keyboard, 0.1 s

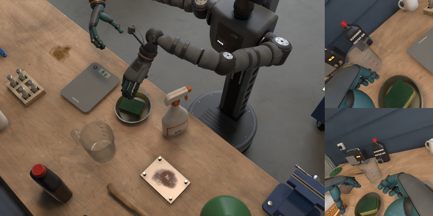R -229 1004 907, 65 50 -57, -66 2 -75, 80, tips 15 -1 124, 21 95 125, 4 94 125, -12 95 122, -28 96 107. L -136 1080 735, 0 100 0, 69 0 72, 96, tips 15 9 124, 21 -103 125, 4 -102 125, -13 -102 122, -27 -98 105. Camera 1232, -2 86 50, 100 3 0

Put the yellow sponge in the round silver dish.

esc
